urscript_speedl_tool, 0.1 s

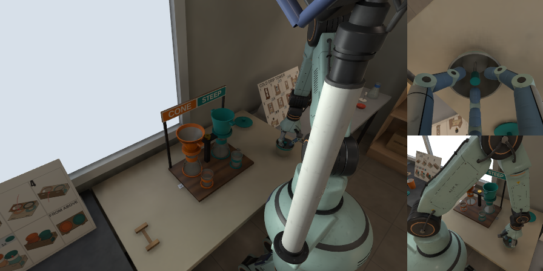R 411 762 868, 0 100 0, -93 0 37, 34, tips 0 -25 147, 21 12 146, -21 12 146. Base. Camera 841, 0 64 77, 100 0 0

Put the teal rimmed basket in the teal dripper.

speedl(in_tool([-0.001, 0.001, 0.011, 0.00, 0.00, 0.00]), a=5)
rq_move(195)
set_thumb([0.000, 0.000, 0.000])
set_index([0.000, 0.000, 0.000])
set_middle([0.000, 0.000, 0.000])
set_base([0.000, 0.000, 0.00])
